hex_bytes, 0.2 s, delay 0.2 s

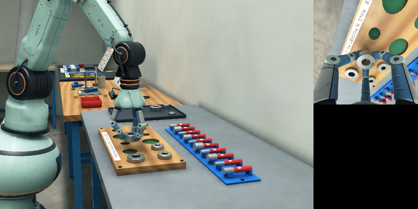R -83 324 1086, 0 100 1, 97 0 24, 39, tips 0 -27 145, 24 13 146, -25 14 146. Base. Camera 380, 0 20 98, 100 0 0

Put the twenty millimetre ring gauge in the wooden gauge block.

7CA8037FD8008007F3D438008008007F480180080D803800800800800
